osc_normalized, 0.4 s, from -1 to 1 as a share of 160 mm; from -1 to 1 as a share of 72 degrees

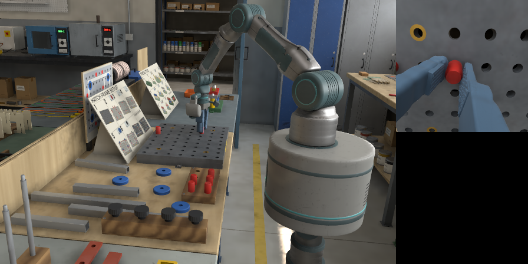R 578 -286 61, 0 0 -100, -4 100 0, 22. Base. Camera -126 1266 598, 40 -86 -31, -90 -43 2

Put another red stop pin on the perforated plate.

[0.000, 0.006, 0.008, 0.000, 0.000, 0.000, 0.17, 0.000, 0.000, 0.000]
